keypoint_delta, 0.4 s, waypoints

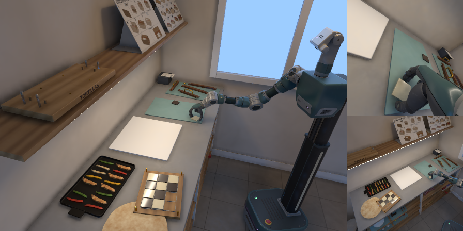R 200 986 1544, -1 100 0, -79 0 62, 62, tips 15 8 125, 24 85 125, 6 85 125, -10 40 66, -21 39 60. Base. Camera 1009, 2 53 84, 100 -3 0

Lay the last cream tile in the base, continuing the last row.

R500501501490500507513500489t500507500i500491500m500491500r500500500l501500501 B500500500
